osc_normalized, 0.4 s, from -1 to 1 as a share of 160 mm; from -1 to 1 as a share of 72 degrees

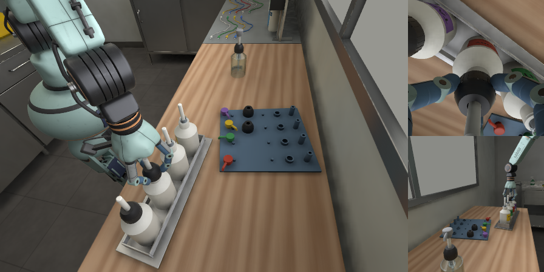R 420 -288 164, 1 -2 -100, 2 100 -2, 37, tips 0 -27 146, 23 13 146, -23 12 146. Base. Camera 642 -504 556, -23 64 -73, 97 23 -10

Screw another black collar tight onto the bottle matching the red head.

[0.000, 0.000, -0.056, 0.000, 0.000, 0.000, 0.70, 0.000, 0.014, -0.005, -0.008, -0.004, -0.004, 0.008, -0.002, -0.005, 0.000, 0.000, 0.000]
